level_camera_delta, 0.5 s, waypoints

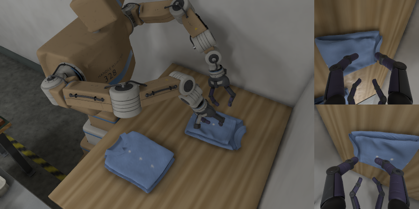R 226 833 645, 50 86 11, -78 39 49, 40, tips 0 -29 146, 0 28 146. L 285 831 753, 29 91 -30, 82 -40 -41, 40, tips 0 28 146, 0 -28 146. Base. Camera 1744, -1 74 67, 100 2 0

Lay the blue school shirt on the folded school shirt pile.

R397525547512495533499t500500500i500500500 L402526557526500526499t500500500i500500500 B500500500
